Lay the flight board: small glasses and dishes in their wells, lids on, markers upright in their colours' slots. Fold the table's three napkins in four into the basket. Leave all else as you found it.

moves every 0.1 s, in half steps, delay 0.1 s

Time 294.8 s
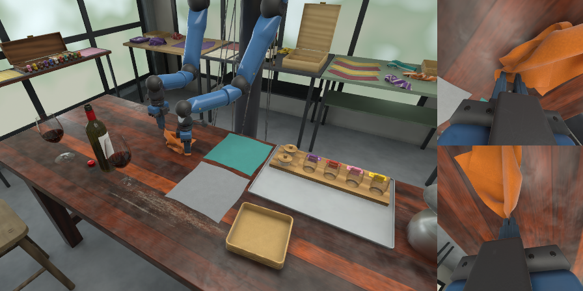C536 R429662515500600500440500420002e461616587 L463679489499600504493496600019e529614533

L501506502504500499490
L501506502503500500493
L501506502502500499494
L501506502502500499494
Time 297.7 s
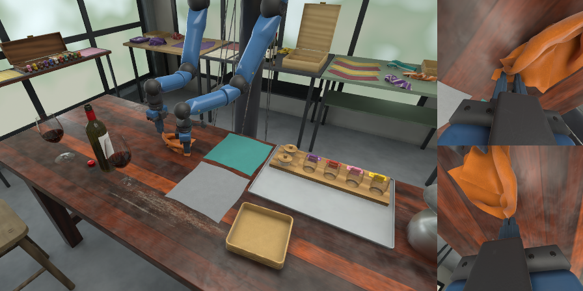C536 R429663508500600500440500420002e459613581 L463679488499599511493489599025e526612530

L497506485497500500506
L494506485497500500500
L495506484497500500505
L495504484
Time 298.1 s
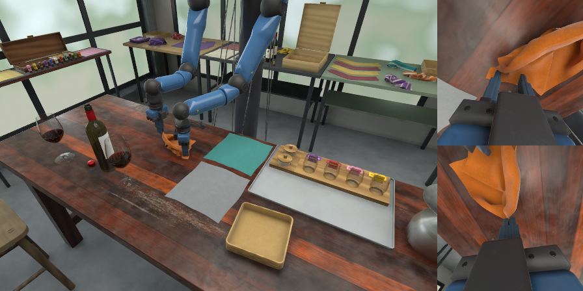C536 R429663508500600500440500420002e459613581 L461679485499600508493492599039e525611529

L495504484498500501500
L495506484497500500500
L495506484494500499500
L497504485494500499500
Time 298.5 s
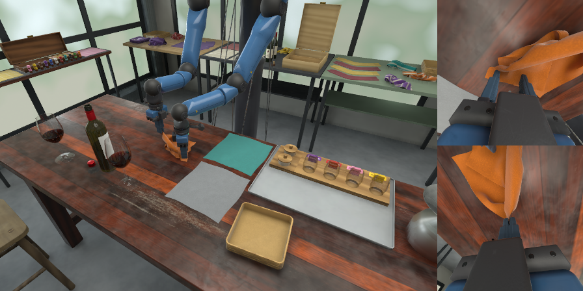C536 R429663508500600500440500420002e459613581 L460679482499600506492494600044e523609527

L497504490494500499500
L498504494493500500500
L500504497
L500504497497500500497
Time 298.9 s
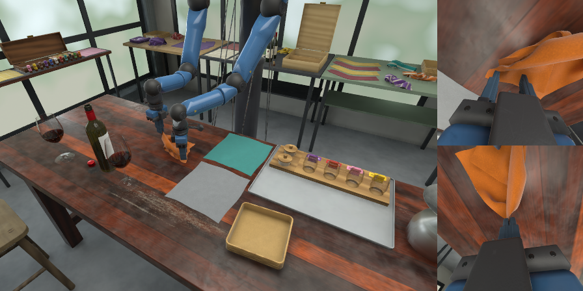C536 R429663508500600500440500420002e459613581 L460679479500600501492499600045e523609527

L499504498497500500509
hold
hold
hold
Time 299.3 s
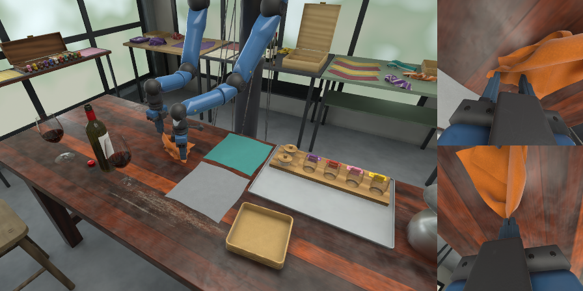C536 R429663508500600500440500420002e459613581 L460679479500600500492500600042e523609527

hold
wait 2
L500506500500500500500
L500508500501500502500
hold
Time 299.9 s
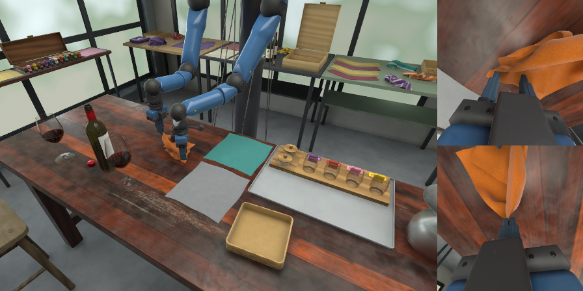C536 R429663508500600500440500420002e459613581 L460679479500600500492500600044e522609527

L500510500500500500500
hold
hold
L500510500500500500494
hold
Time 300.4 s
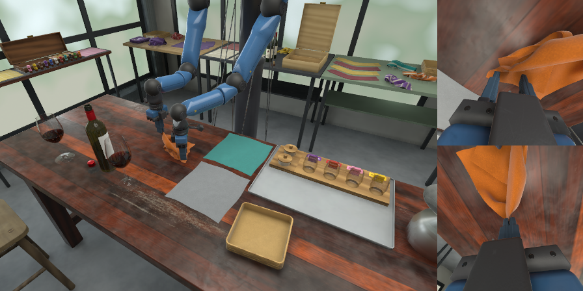C536 R429663508500600500440500420002e459613581 L460679479500600501492499600044e522608527

L500510500500500500490
L500510500500500500490
L500510500500500500490
L503510500500500500490
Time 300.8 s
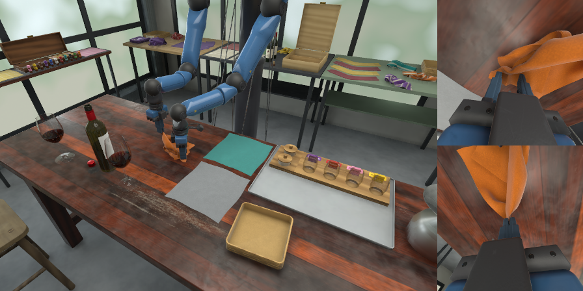C536 R429663508500600500440500420002e459613581 L459679479499600502492498600034e522608526

L503510500500500500490
L503510500500500500490
L502510499500500500493
hold
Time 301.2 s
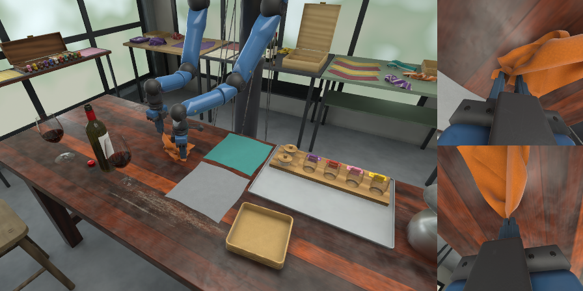C536 R429663508500600500440500420002e459613581 L460679479499600502492498600025e522608526

hold
hold
hold
hold
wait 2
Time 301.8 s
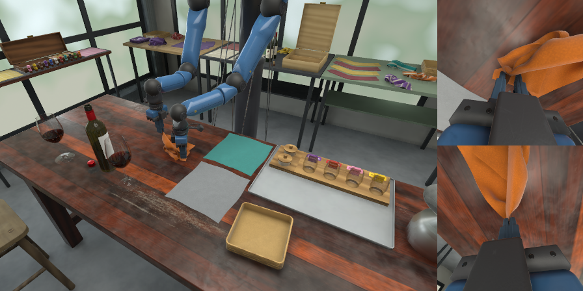C536 R429663508500600500440500420002e459613581 L459679479499600502492498600021e522608526

hold
L503508500499500498492
hold
L503508500502500499494
L503508500503500500500
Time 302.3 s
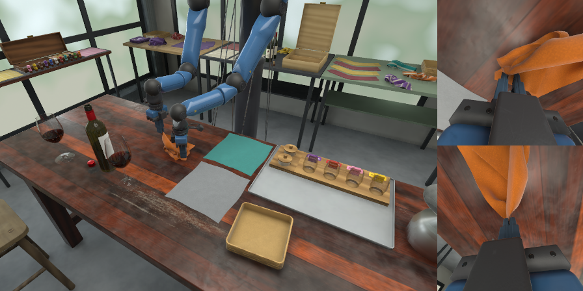C536 R429663508500600500440500420002e459613581 L460679479499600502492498600010e522608526

L501508502504500499495
L501508502506500501495
L503510500506500501500
hold
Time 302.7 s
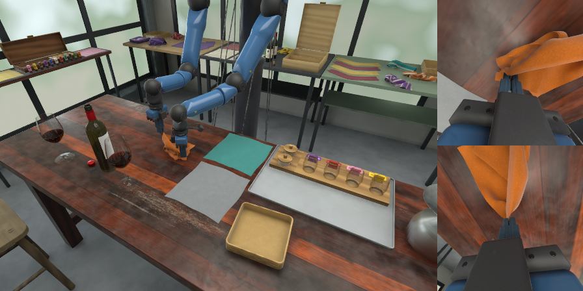C536 R429663508500600500440500420002e459613581 L459679479498600505492495600006e522608525

hold
L503508500500500497500
hold
L501510502
hold
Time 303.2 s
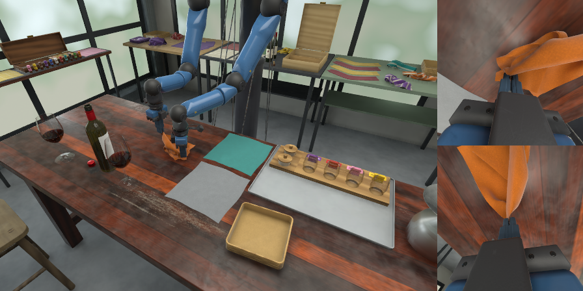C536 R429663508500600500440500420002e459613581 L459679479499600506492494600006e522607525

hold
hold
R498496497498500501500 L503498500499506498500
R496492495497500502500 L504488499497510500500
R496486495495500504500 L504478499496512498500
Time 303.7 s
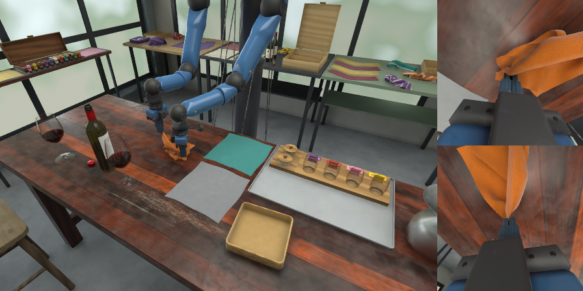C536 R429663508499600499440499420002e459613581 L460678479499600505495494600004e522607525

R495482496494500505500 L505470496494514499500
R496480498494500505500 L503466498496516501500
R495480496494500505500 L503466498496516501500
R495480494492500506500 L502466496493516500500
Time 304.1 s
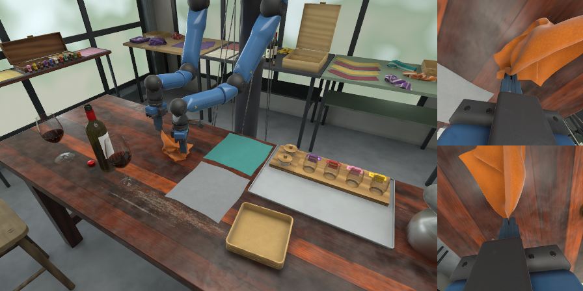C536 R428659507496600495440494420002e460614582 L460671478499600502506498600002e523609527

R495480494492500506500 L504466495493518500500
R495480496494500505500 L504464495491522502500
R495480496494500505500 L504464495488526504500
R495480496494500505500 L504464495486526505500
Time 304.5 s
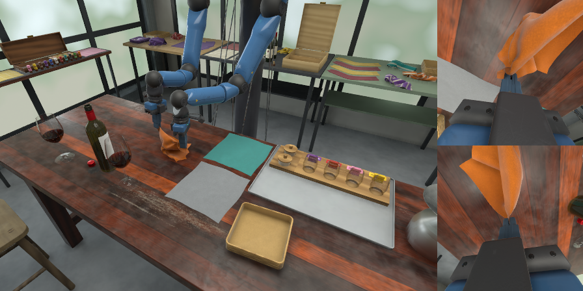C536 R426654505492599489441487421002e461614584 L461663477498600496521505598002e525611528

R496480495494500505500 L504462495486526505500
R496480495494500505500 L504462495488526504500
R496480495495500506500 L504464495489526506500
R494480495495500506500 L502464496489526506500
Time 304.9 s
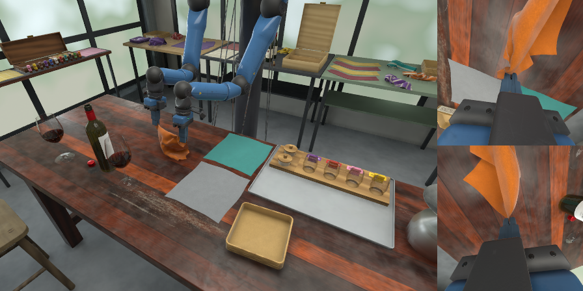C536 R425650504489598484441480421002e461615585 L462655476492599487540515590002e528613531

R494482495494500505500 L502462496488526504500
R496484498494500505500 L502466496488524504500
R499488498495500504500 L502474496491520504500
R499494498 L500484497
